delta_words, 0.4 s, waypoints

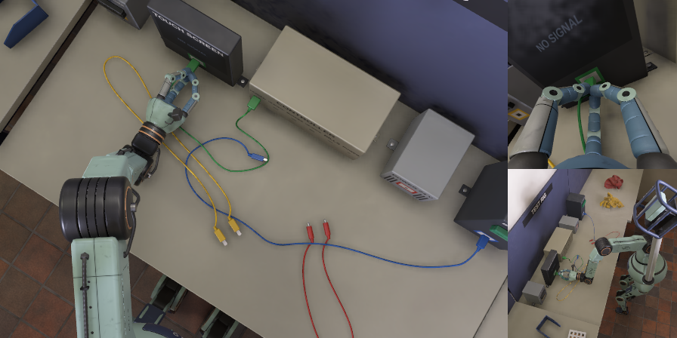R -148 1133 350, 49 10 87, 39 86 -32, 0, tips 0 -11 145, 5 1 142, -5 7 143. Base. Camera 1184, 0 99 11, 100 0 0

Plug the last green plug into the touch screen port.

R left 1 away 1 open 27t500491502i514510505m484503504 B500500500
